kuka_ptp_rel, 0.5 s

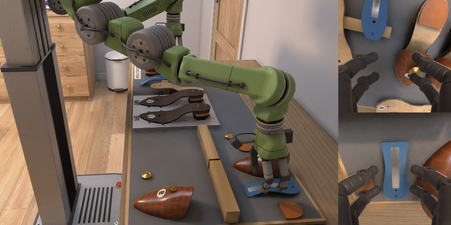R joints 38 44 21 25 154 101 21, 584 -559 52, 14 1 -99, 0 100 1, 49, tips 19 -32 146, 18 33 146, -18 33 147, -18 -32 147. L joints 0 -38 88 65 65 -153 -15, 423 199 125, 0 0 -100, -19 98 0, 51, tips 19 34 147, 18 -33 147, -18 -33 147, -18 34 147. Torso joints 708. Base. Camera 281 -1136 565, 8 87 -48, 100 -9 1

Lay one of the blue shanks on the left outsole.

R: PTP_REL {A1 -0.25, A2 1.29, A3 -2.78, A4 -0.47, A5 1.17, A6 -2.63, A7 1.25}
R: GRIP(48.8)
L: GRIP(51.4)
